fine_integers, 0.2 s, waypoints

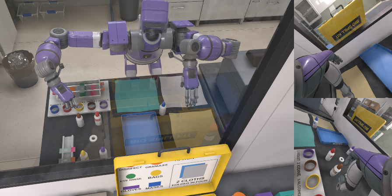R 439 -456 130, 2 3 -100, 76 65 4, 21, tips 17 22 107, 17 71 107, 6 44 74, -10 40 66. L 546 88 262, 0 0 -100, -100 0 0, 96, tips 15 12 123, 21 -106 124, 4 -106 125, -13 -107 122. Base. Camera 1295 -255 1169, -63 14 -76, 16 99 5
43861,-45638,12986,13091,28527,589,2077,1662,2181,10670,1696,7147,10740,643,4369,7378,-982,4021,6567,54605,8841,26229,-22217,22204,1,9600,1509,1201,12308,2106,-10568,12423,400,-10622,12529,-1251,-10688,12155,0,0,0

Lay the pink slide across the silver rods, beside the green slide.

47508,-46413,12886,14993,27448,620,2093,1657,2176,10670,1694,7153,10735,644,4370,7389,-983,4008,6537,54607,8843,26225,-22220,22211,0,9600,1509,1201,12308,2106,-10568,12423,400,-10622,12529,-1251,-10688,12155,0,0,0
